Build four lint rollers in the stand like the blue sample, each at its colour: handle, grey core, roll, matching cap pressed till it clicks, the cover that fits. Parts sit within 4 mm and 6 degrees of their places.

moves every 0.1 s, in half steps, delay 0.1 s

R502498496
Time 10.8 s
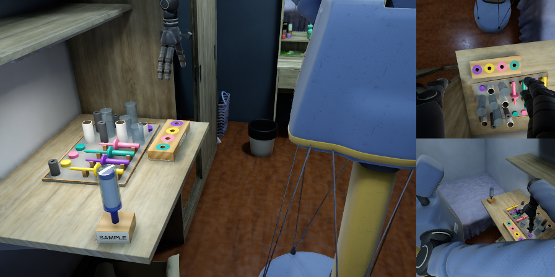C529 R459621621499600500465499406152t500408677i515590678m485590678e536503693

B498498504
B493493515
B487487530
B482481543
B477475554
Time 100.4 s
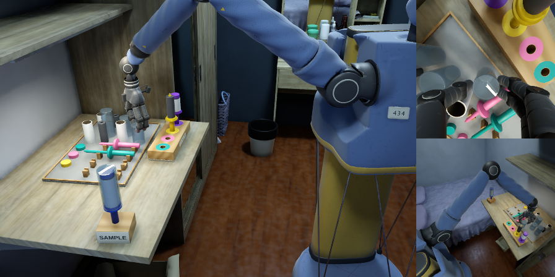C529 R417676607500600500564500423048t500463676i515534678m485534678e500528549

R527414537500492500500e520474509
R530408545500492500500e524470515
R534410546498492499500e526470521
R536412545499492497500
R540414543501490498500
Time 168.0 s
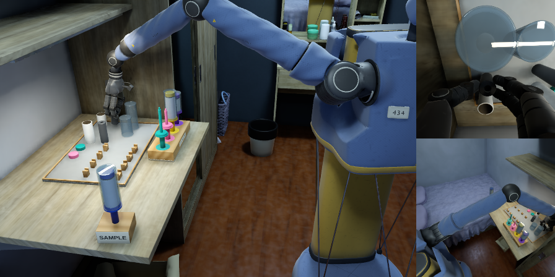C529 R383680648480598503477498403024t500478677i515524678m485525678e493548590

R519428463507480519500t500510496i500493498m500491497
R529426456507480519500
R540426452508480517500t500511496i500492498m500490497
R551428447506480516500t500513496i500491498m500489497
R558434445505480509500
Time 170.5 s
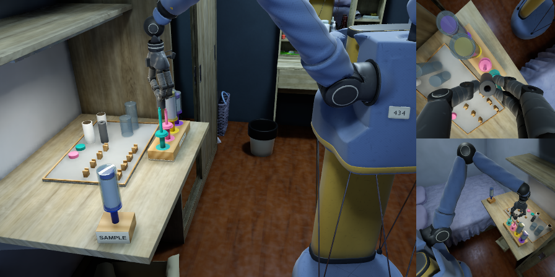C529 R447639594500600500563500422024t500478677i515524678m485525678e524508520

hold
hold
R502498505
hold
R503498503
hold
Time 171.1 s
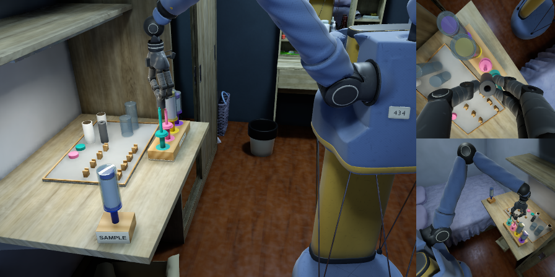C529 R447639594500600500563500422024t500478677i515524678m485525678e523508521

hold
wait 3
R511504514e476524495
R520510524499500497500e461538489
R518518524e464534497
R512518517
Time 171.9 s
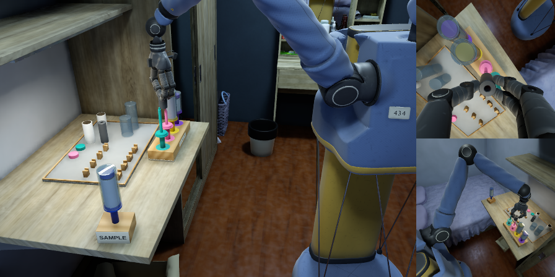C529 R449641598501600500563499422024t500478677i515524678m485525678e519512518

R509520509
R505520503
R504530502
R502542501
R502552501e463534503
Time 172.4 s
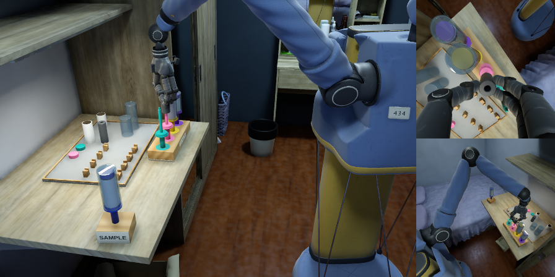C529 R450647599501600499563499422024t500478677i515524678m485525678e516515519

R502554501
R504542502
R504524502
R504508502
hold
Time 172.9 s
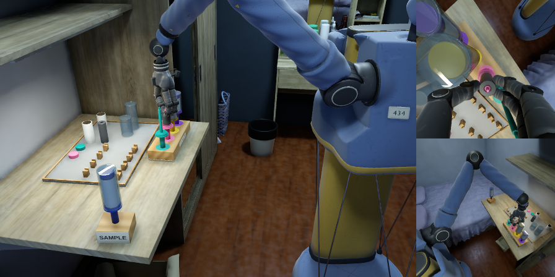C529 R450660599501600499563499422024t500478677i515524678m485525678e510521519

hold
Rt500505499i500496499m500496499
R502494501t500499500i500499500m500499500
R502472501t500499500i500502500m500502500
R499446502t500498500i500503500m500503500
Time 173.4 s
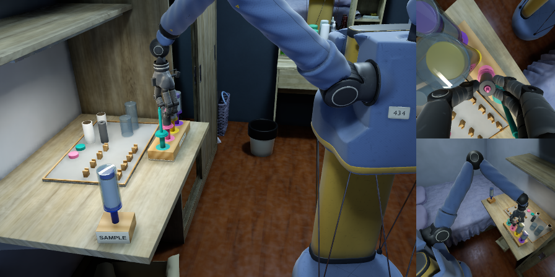C529 R450659599501600499563499422026t500476677i515524678m485525678e510521519

R494420504t500497500i500504500m500504500e522476506
R480410504500502500500t500490500i500508500m500508500e522474515
R454448509497514505500i500506500m500506500e504484539
R427496515495526511500m500503500e481502560
R410528518496530514500
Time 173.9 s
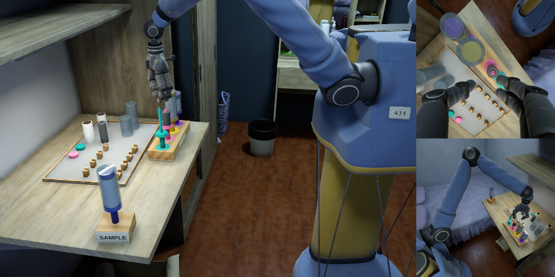C529 R440644601497600498555500416044t500466677i515532678m485533678e515514526

R401538518495532515500
R402538516495532515500
R405538515497530516500e454540556
R405538515494530517500e453544553
R405542515492532516500
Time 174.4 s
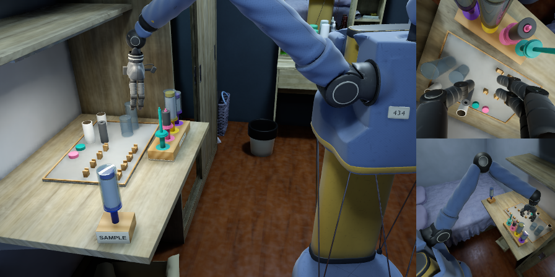C529 R412654605484599496528501404045t500465677i515533678m485533678e506520543

R402544516492532516500
R402544516492532516500
R406544514491530516500e455560559
R411540512491528516500e457564551
R430532509494524513500
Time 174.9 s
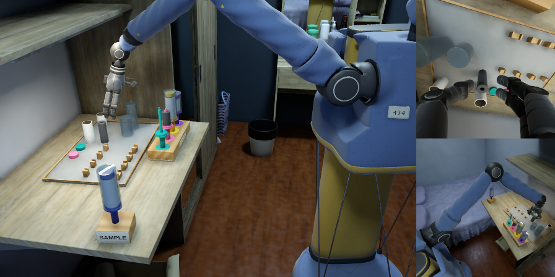C529 R385666610471596494500493400045t500465677i515533678m485533678e497533560

R454520505498516510500
R477508503498510508500
R491504500
hold
hold
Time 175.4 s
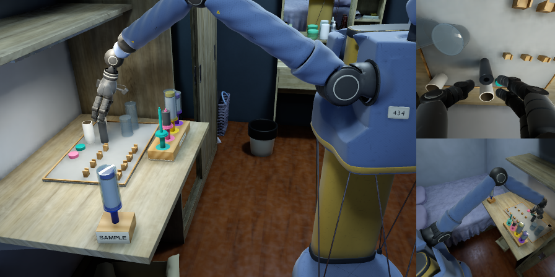C529 R378670611467594494492491401045t500465677i515533678m485533678e494536563

R501498498
hold
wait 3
R503494497
hold
hold
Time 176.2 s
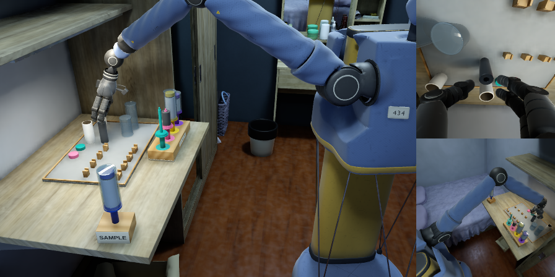C529 R378670611466594495492491401045t500465677i515533678m485533678e494536563

hold
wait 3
R503520497t500506500i500494500m500494500
R503542497500502500500
R503544497t500506500m500494500
R503530499t500507500i500494500m500494500
